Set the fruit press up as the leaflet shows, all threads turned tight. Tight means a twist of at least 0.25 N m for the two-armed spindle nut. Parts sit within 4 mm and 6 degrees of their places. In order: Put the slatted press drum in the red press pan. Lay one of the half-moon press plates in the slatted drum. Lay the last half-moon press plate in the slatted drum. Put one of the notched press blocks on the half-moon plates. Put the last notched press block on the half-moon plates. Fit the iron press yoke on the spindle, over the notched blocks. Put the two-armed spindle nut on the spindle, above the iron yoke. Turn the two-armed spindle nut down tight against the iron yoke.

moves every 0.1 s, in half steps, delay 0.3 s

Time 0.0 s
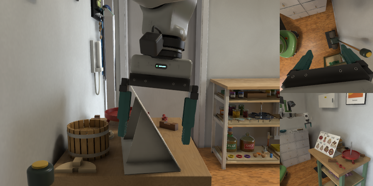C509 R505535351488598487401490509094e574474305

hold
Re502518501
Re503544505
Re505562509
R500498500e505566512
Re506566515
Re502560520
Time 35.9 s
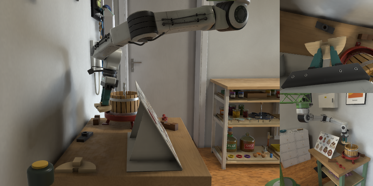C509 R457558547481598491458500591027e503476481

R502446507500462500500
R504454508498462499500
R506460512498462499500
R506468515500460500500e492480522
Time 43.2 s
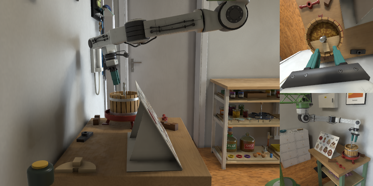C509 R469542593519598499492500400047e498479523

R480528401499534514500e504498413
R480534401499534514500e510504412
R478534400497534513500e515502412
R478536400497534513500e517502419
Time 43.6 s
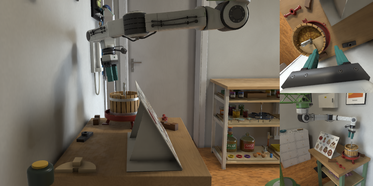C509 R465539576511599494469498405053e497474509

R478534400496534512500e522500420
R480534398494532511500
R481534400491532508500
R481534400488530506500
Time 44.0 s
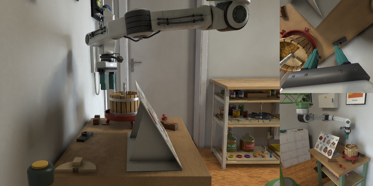C509 R460547551497600491444491418053e501475486

R481534400487530503500e522498451
R482534398486530499500e521496455
R484534396484530495500e517500467
R485534398482528490500e513506477
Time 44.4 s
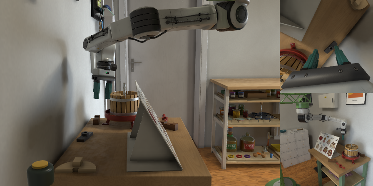C509 R456554532491598486429483432053e505476475

R484534399480528486500e510504485
R484536399480526486500e506506489
R486534401480526484500e506510492
R487532402481526482500e501508498
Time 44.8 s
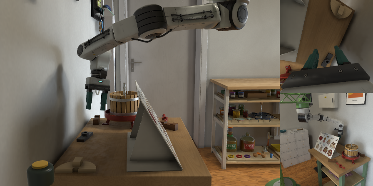C509 R452563507492596474413481454053e509476467

R486538403481526482500
R486540403483526483500
R486538403483528483500
R486540406484528485500
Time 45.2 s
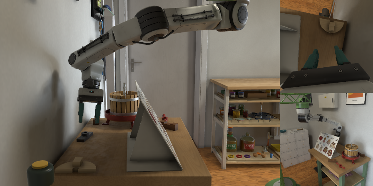C509 R449570489498593463405486472053e510478466

R485540413487524487500
R489532431490518490500e504520508
R491520457494514495500e499510507
R495508481
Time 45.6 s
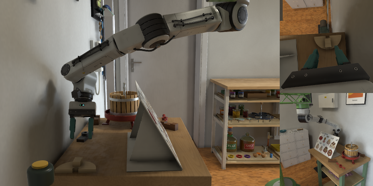C509 R446578468500588453400496492053e511483466

hold
R501498498500500500500
hold
R500500500
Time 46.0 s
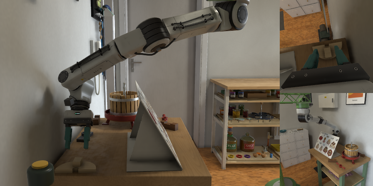C509 R445582460500586449400500500053e511487468

hold
R499502502
R500512500
R500528500
R500542500
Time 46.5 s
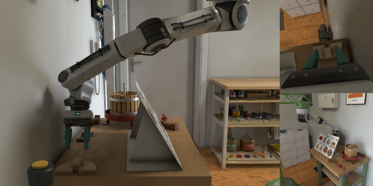C509 R445582460500586449400500500053e511487468

R502548501
R502542501
R500530500
R500514500
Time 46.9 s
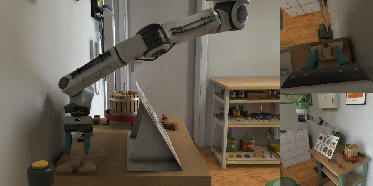C509 R445589460500586449400500500053e511491470

hold
R500500500
R500500500500500500460
R500500500500500500460
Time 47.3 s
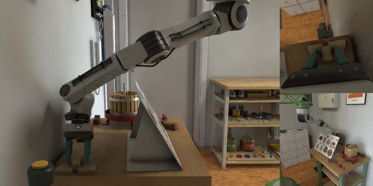C509 R445595460500586449400500500053e511496474

R500498500500500500460
hold
R500498500500500500460
R502500501500500500461
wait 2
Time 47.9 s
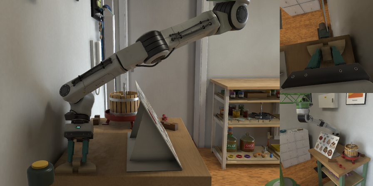C509 R445595460500586449400500500035e511496474

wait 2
R500484500
R500464500
R500436497e500450469
R500418503500502500500e501434464
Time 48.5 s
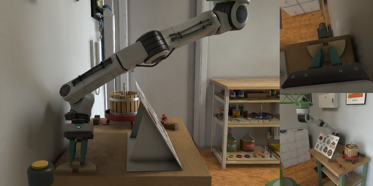C509 R445595460500586449400500500027e511496474

R503412525500512500500e503426464
R505418551500522500500
R508436576500526500500
R510452593500526500500
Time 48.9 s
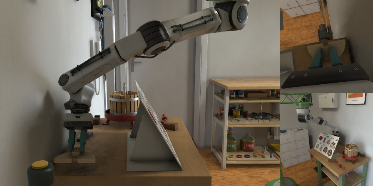C509 R445580461499586449400500502027e511483466

R511460604500528497500e484464520
R511460604498528499500e481460526
R510460601500528500500e482462529
R510460601500528500500
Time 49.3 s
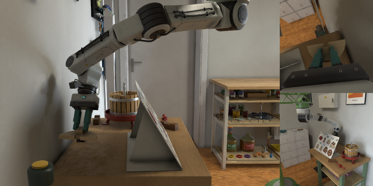C509 R447568478489586451402499522027e510473466

R512460603501528498500
R512462603501528498500
R510460601500528500500e479470548
R511460604500528500500
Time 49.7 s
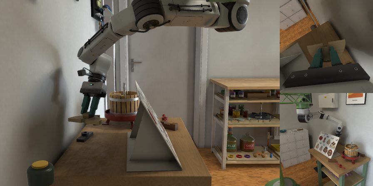C509 R449559500479586454409500542027e506466472

R511458604500528500500
R512462603500528500500
R510460601500528500500e485478553
R511460604500528500500e486476558
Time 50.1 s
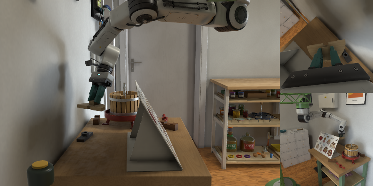C509 R451552519471586459418500558027e503461480

R511460604500528500500e488480560
R511460604500528500500e490482559
R512460603500528500500e493480559
R513460604500528500500e495484560
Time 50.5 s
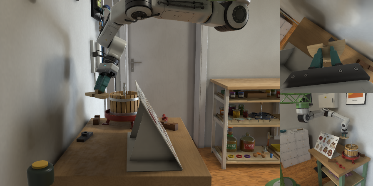C509 R453542544462586467434500575027e499456495

R513460604502528501500e496486562
R518462602502528501500e499486558
R529466601500532500500e501486555
R544472595500534500500e502488551
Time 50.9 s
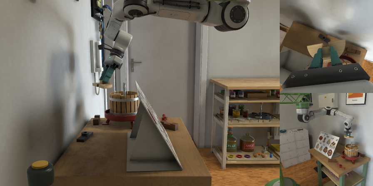C509 R456535564457586474449500586027e498453505

R564484580500536500500e504486537
R579496562500538500500e504486524
R589510539500534500500
R590516522500530500500
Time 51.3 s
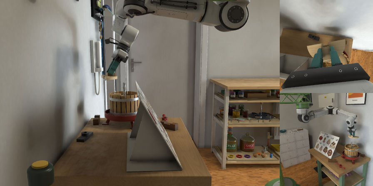C509 R463527588451586486474500596027e498449519

R573518508501522498500
R551514500501514498500
R525508497
hold
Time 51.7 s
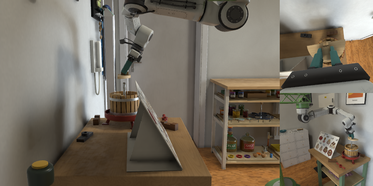C509 R482530595449586499498500600027e498449520

hold
R500498500
R500500500
R499512502499500502500
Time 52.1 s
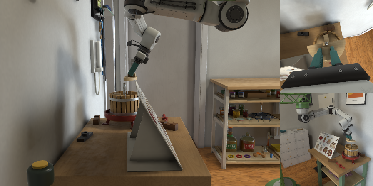C509 R487531595450586501502500600027e498450520

R499528502e498514512
R499542502e499518514
R500550500
R501560498
R500564500
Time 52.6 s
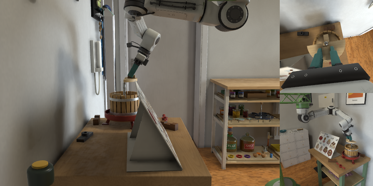C509 R486534595449586501502500600027e498451521

R502556501
R501544498
R501536498
R500534500
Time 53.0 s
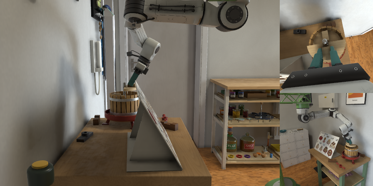C509 R486549596449586501502500600027e497461524

R502530501
R502526501e500510510
R500514500e501504506
hold
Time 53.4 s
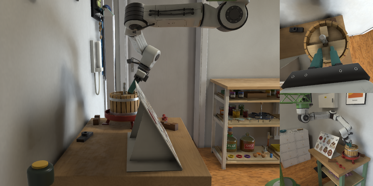C509 R486557595449586501502500600027e497466525

hold
hold
R500500500500500500514
hold
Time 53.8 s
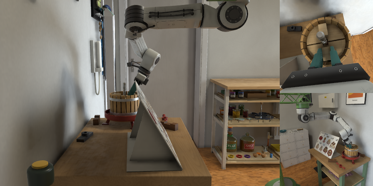C509 R486559596449586501502500600027e497467526

hold
hold
hold
hold
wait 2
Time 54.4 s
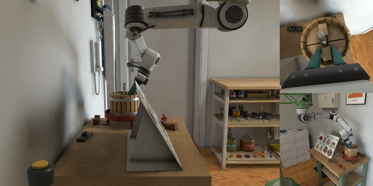C509 R486559596449586501502500600041e497467526

R501482498
R501460498
R501434498498504499500
R508424499500510497514
R534446489502520494500e501454467
R560482477504530488500
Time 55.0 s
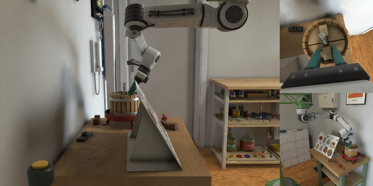C509 R486556595449586501502500600041e497465525

R581516468506534487500
R592536464509536486500
R596548462506536489500
R594552461503532493500e499532473
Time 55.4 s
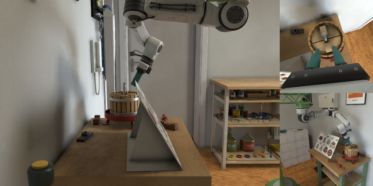C509 R493545593454588509516498599041e497456517

R592556459500530497500e498534496
R588560455496526499500
R582564456493524502500
R577570457492522504500
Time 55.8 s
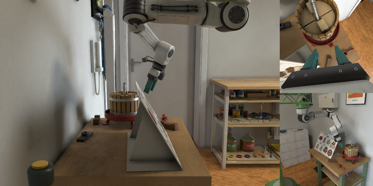C509 R513554585465591523540492591055e497462509

R573570458492522504500
R567570462492520504500
R552556470496516502500
R534536481499512502500
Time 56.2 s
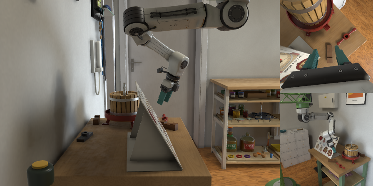C509 R531568576468591526557496582055e497473511

R518518491500506500500
R507506498
hold
hold
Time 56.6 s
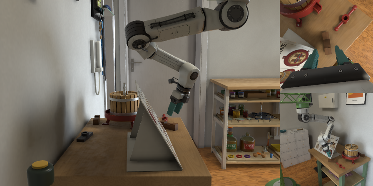C509 R543581569470591527567500574055e499486515

R500514500
R500530500
R500542500
R500546500
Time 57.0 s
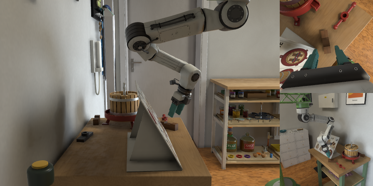C509 R543581569470592527567500574055e499486515

R500542500
R500530500
R500516500
hold
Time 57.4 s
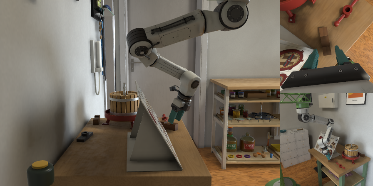C509 R543591569470592527567500574055e500491516

hold
R500498500500500500460
R500498500500500500460
R500498500500500500460
hold
R500500500500500500460
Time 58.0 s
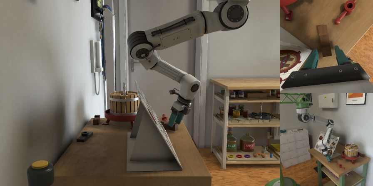C509 R543594569470592527567500574055e501494516

R500500500500500500460
R500500500500500500467
hold
hold
